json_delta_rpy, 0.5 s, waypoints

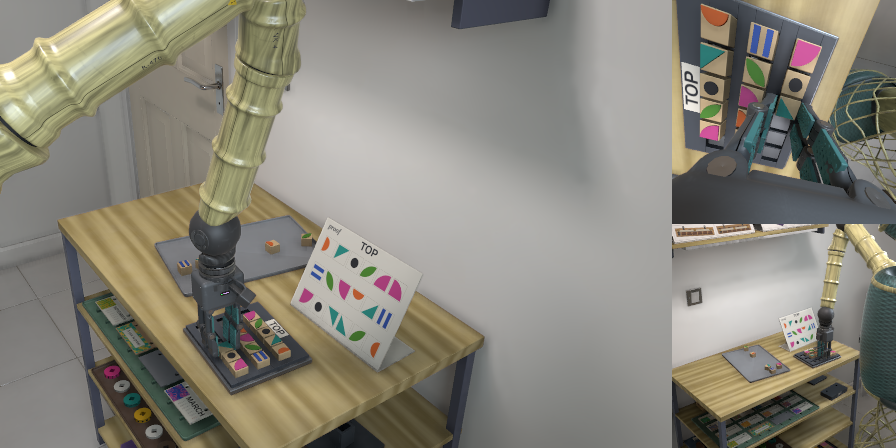R 439 -407 45, 1 0 -100, -83 57 -1, 30. Base. Camera -412 -933 825, 83 30 -47, 36 -93 4

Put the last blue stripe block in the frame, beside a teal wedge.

{"arm": {"position": {"x": 24.3, "y": 20.3, "z": 30.0}, "rotation": {"roll": -0.5, "pitch": 0.1, "yaw": 9.1}, "grip": 0.30}, "base": {"forward": -0.1, "left": 0.0, "turn_left": 0.0}}
